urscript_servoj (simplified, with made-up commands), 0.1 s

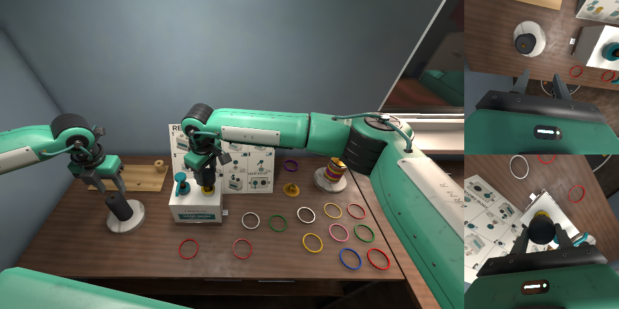R joints 86 -5 -95 80 -93 84 -161, 523 173 241, 0 0 -100, -91 40 0, 55. L joints 63 86 -72 126 -97 85 49, 416 430 250, 0 0 -100, 15 -99 0, 51. Torso joints 736. Base. Camera 135 19 749, 69 13 -71, 18 -98 0
right: servoj([1.5018, -0.0876, -1.6594, 1.3876, -1.6291, 1.4710, -2.8150])
right: rq_move(128)
left: servoj([1.1043, 1.4931, -1.2495, 2.1908, -1.6894, 1.4769, 0.8487])
left: rq_move(138)
set_torso([0.736])
set_base([0.000, 0.000, 0.0000])

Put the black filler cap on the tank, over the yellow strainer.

right: servoj([1.4987, -0.0876, -1.6620, 1.3867, -1.6319, 1.4680, -2.8149])
right: rq_move(134)
set_base([0.000, 0.000, -0.0003])
